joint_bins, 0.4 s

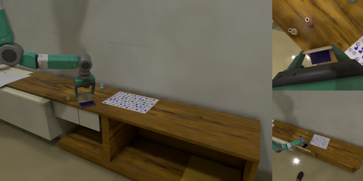R joints 32 -1 10 86 18 -89 -101, 314 -191 61, 16 27 -95, 85 -53 0, 90. Torso joints 23. Base. Camera -540 -1032 552, 81 46 -38, 49 -87 0

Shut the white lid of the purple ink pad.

154 154 153 71 174 106 72 231 128 128 128 128
